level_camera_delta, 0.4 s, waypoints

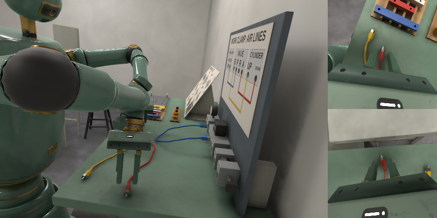R -70 331 435, 2 87 -50, -100 0 -3, 30. L -83 332 867, -2 86 50, 100 0 3, 30. Base. Camera 368, 2 30 95, 100 -7 0

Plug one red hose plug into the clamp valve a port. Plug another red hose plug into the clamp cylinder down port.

R502521500500500500500 L501520500500500500500 B500500500
